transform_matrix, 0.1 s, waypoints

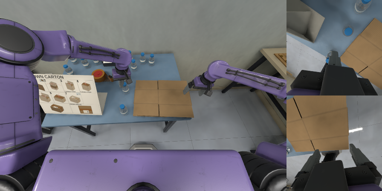R 468 -308 180, 0 16 -99, -2 -99 -16, 94. L 511 139 201, -6 20 -98, 33 -92 -21, 0. Base. Head 0 60. Camera 117 0 756, 50 0 -87, 0 -100 0
right matrix: 1.000 -0.023 0.000 0.468 -0.023 -0.987 0.159 -0.308 -0.003 -0.159 -0.987 0.180; gripper: 0.094
left matrix: 0.942 0.329 -0.063 0.511 0.335 -0.922 0.197 0.139 0.007 -0.206 -0.978 0.201; gripper: 0.000
base: 0.000 0.000 0.000
head: 0.000 1.050

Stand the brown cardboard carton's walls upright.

right matrix: 0.999 -0.032 0.002 0.486 -0.032 -0.982 0.185 -0.326 -0.004 -0.185 -0.983 0.136
left matrix: 0.999 0.053 -0.001 0.507 0.053 -0.997 0.049 0.103 0.001 -0.049 -0.999 0.131
head: -0.004 1.047
